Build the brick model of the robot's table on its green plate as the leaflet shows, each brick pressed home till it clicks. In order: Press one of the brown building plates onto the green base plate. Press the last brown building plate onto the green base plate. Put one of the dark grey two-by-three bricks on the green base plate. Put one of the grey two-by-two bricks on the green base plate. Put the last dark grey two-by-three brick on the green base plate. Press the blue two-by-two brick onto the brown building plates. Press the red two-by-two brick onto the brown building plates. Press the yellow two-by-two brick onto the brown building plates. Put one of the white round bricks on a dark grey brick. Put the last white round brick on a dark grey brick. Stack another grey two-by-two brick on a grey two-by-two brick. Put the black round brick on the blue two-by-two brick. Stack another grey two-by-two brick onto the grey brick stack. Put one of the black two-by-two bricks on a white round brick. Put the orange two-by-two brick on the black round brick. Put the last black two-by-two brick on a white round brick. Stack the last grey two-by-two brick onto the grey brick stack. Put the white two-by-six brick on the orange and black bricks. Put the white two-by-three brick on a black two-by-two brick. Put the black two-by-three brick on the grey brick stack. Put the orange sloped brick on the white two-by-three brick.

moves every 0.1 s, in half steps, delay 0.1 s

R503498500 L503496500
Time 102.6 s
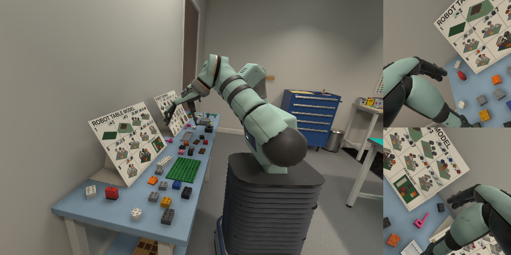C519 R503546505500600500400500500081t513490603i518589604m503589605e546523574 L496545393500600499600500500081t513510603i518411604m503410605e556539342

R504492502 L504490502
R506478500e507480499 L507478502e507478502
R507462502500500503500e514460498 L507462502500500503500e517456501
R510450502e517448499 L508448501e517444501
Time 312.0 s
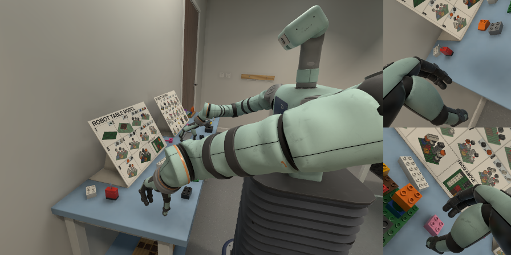C519 R502597474499600498400500507046t513510604i517569605m503568605e576563529 L483586343500600500579500439046t513490604i518432605m504431605e552506289

R536506598502492499500
R534504597502492499500
R536504595502492499500
R536506595501492502500
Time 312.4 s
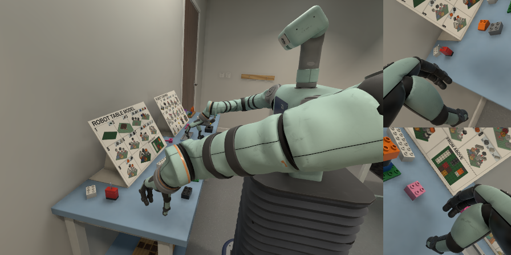C519 R510599495500600498400500501046t513510604i517569605m503568605e594554540 L483586343500600500579500439046t513490604i518432605m504431605e552506289

R536506595500492500500
R536506595502492499500
R536506595502492499500
R534506589501492502500
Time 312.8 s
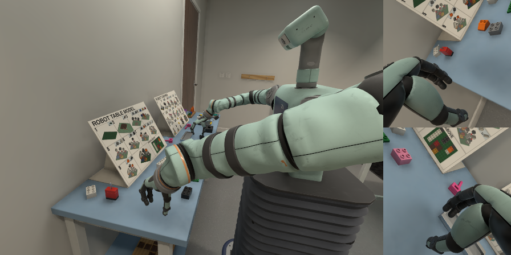C519 R518601516500600499400500494046t513510604i517569605m503568605e609542545 L483586343500600500579500439046t513490604i518432605m504431605e552506289

R529506578501494502500
R521508556502496499500
R514514532
R509512516502498499500
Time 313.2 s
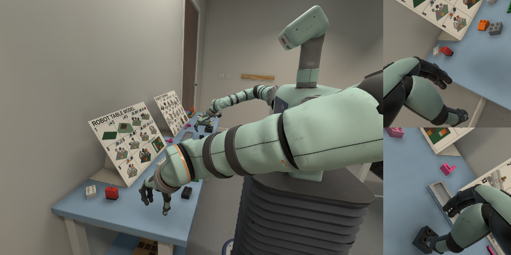C519 R524603533500600499401500490046t513510604i517569605m503568605e615534546 L483586343500600500579500439046t513490604i518432605m504431605e552506289

R505506506
R503500500
hold
hold
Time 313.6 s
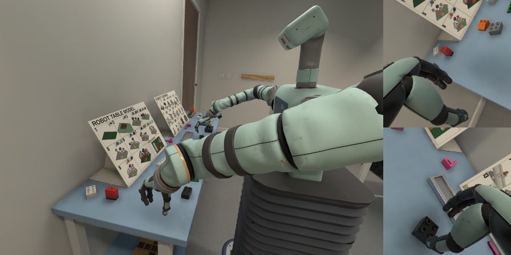C519 R525605535500600500401500489046t513510604i517569605m503568605e616535545 L483586343500600500579500439046t513490604i518432605m504431605e552506289

hold
hold
R502496499
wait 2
R502508499
R502518499501498502500
R502528499
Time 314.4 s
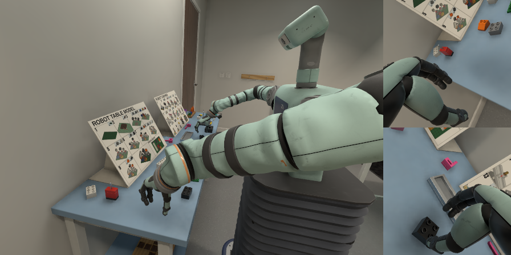C519 R524606535500600500401500489046t513510604i517569605m503568605e615535545 L483586343500600500579500439046t513490604i518432605m504431605e552506289

R502534499
R502530499
R502520499
R502508499
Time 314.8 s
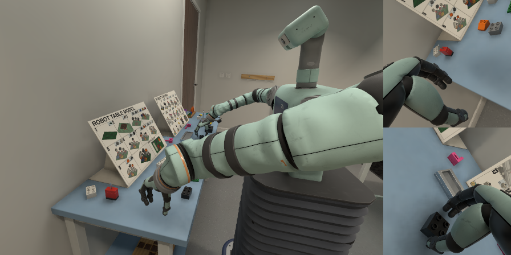C519 R524613535500600500401500488046t513510604i517569605m503568605e615541545 L483586343500600500579500439046t513490604i518432605m504431605e552506289

hold
hold
Rt500504500i500497500m501497500
Rt500506500i500495500m501495500
Ri500495500
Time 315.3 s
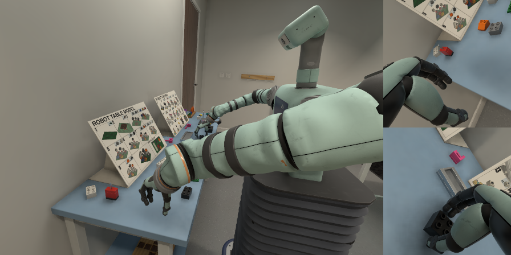C519 R524614535500600500401500488043t513512604i517568605m503567605e615542545 L483586343500600500579500439046t513490604i518432605m504431605e552506289

Rt500505500i500496500m500495500
Rt500504500i500496500m500495500
Rt500504500i500496500m500495500
Rt500504500i500496500m500495500
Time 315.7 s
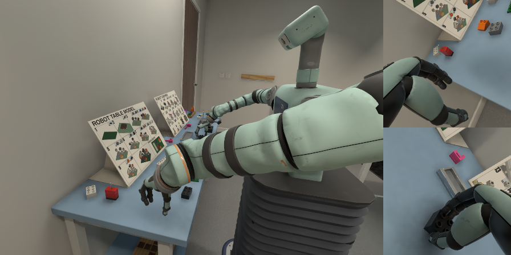C519 R524614535500600500401500488032t513517604i517562605m504561605e615542545 L483586343500600500579500439046t513490604i518432605m504431605e552506289

Rt500499500i500496500m499500500
hold
Rt500507499m500497499
Rt501520495i500492498m501493498
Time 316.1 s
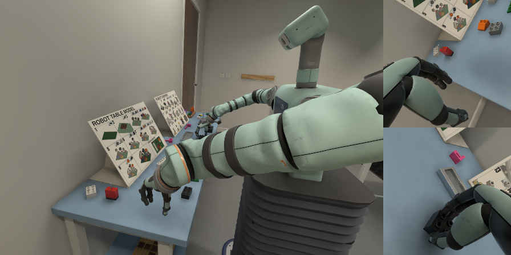C519 R524614535500600500401500488031t513516605i517559605m503560605e615542545 L483586343500600500579500439046t513490604i518432605m504431605e552506289

Rt503529491i500485496m501490497
R502494499t503529489i500483494m500489496
R502480499t503529489i499482494m500488496
R502462499500496500500
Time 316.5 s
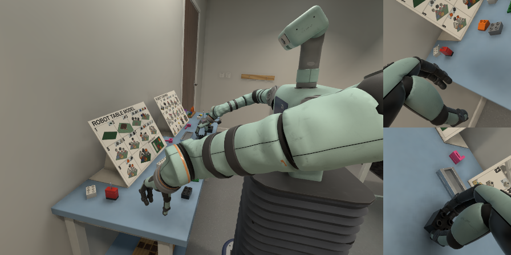C519 R524614535500600500401500488026t513520604i518559605m503559605e615542545 L483586343500600500579500439046t513490604i518432605m504431605e552506289

R502444493498488501500
R501428486500480500500
R497422463500474500500
R493426436500470500500
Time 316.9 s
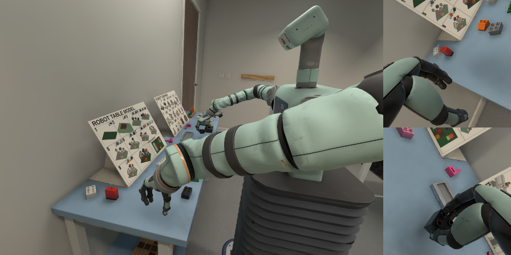C519 R524601533499600501403500477026t514520604i517559605m503558605e615534546 L483586343500600500579500439046t513490604i518432605m504431605e552506289

R489450412500466500500
R487474398499466498500
R486488394497468500500
R486496394498468501500
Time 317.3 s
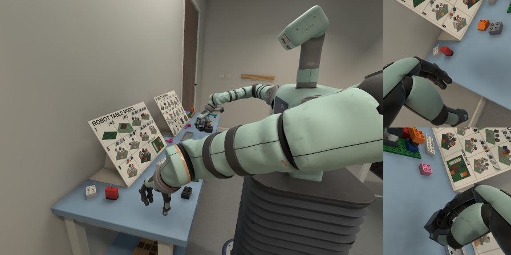C519 R521592513500600500411500454026t514520604i517559605m503558605e611533546 L483586343500600500579500439046t513490604i518432605m504431605e552506289

R488498393500468500500
R488496393500468500500
R487496391498468501500t501528489
R488496393498468501500
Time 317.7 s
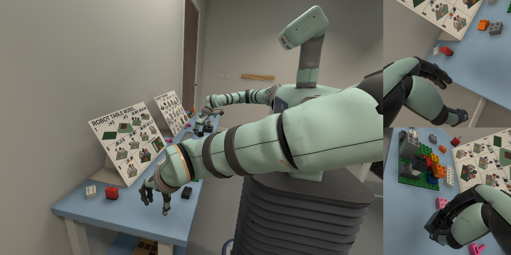C519 R518592489499600501425500434026t514520604i517559605m503558605e599543544 L483586343500600500579500439046t513490604i518432605m504431605e552506289

R486496394500468500500
R486496394500468500500
R488496393497468500500
R489496394497468500500
